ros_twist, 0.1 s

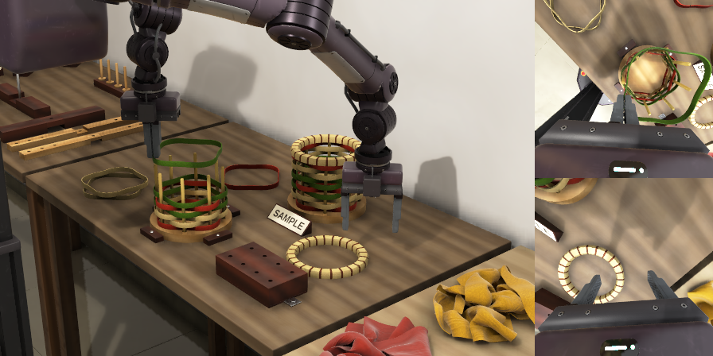R 539 -341 69, 0 0 -100, 71 -71 0, 84. L 282 25 173, 0 0 -100, 73 -68 0, 2. Base. Camera -565 -1444 821, 56 73 -39, 79 -61 -1

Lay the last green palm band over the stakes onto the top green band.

right_twist: {linear: {x: 0.000, y: 0.000, z: 0.000}, angular: {x: 0.00, y: 0.00, z: 0.00}}
right_gripper: {position: 0.084}
left_twist: {linear: {x: -0.004, y: -0.005, z: -0.036}, angular: {x: 0.00, y: 0.00, z: 0.00}}
left_gripper: {position: 0.000}
cmd_vel: {linear: {x: 0.000, y: 0.000}, angular: {z: 0.00}}
